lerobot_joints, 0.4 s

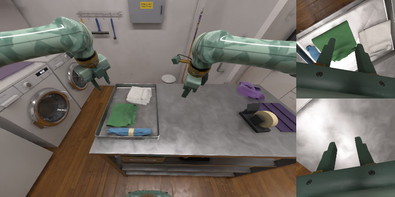R joints 113 42 -96 109 120 -102 33, 508 -172 180, 24 0 -97, 90 -39 22, 38. L joints 115 44 -95 104 124 -104 -38, 530 206 202, 23 0 -97, 74 -65 18, 41. Torso joints 299. Base. Head 0 45. Camera 163 0 477, 71 0 -71, 0 -100 0
{"right_j1.pos": 112.9, "right_j2.pos": 41.5, "right_j3.pos": -95.8, "right_j4.pos": 109.4, "right_j5.pos": 120.2, "right_j6.pos": -102.0, "right_j7.pos": 32.6, "right_grip.pos": 34, "left_j1.pos": 114.8, "left_j2.pos": 44.3, "left_j3.pos": -95.3, "left_j4.pos": 103.8, "left_j5.pos": 123.7, "left_j6.pos": -104.2, "left_j7.pos": -38.4, "left_grip.pos": 37, "t1.pos": 299.5, "forward.pos": 0.0, "left.pos": 0.0, "turn_left.pos": 0.0, "pan.pos": 0.0, "tilt.pos": 45.0}

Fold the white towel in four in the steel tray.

{"right_j1.pos": 110.3, "right_j2.pos": 30.6, "right_j3.pos": -98.5, "right_j4.pos": 99.5, "right_j5.pos": 115.9, "right_j6.pos": -96.7, "right_j7.pos": 48.5, "right_grip.pos": 34, "left_j1.pos": 114.8, "left_j2.pos": 44.3, "left_j3.pos": -95.2, "left_j4.pos": 103.8, "left_j5.pos": 123.7, "left_j6.pos": -104.1, "left_j7.pos": -38.4, "left_grip.pos": 37, "t1.pos": 299.5, "forward.pos": 0.0, "left.pos": 0.2, "turn_left.pos": 0.0, "pan.pos": -0.1, "tilt.pos": 45.0}
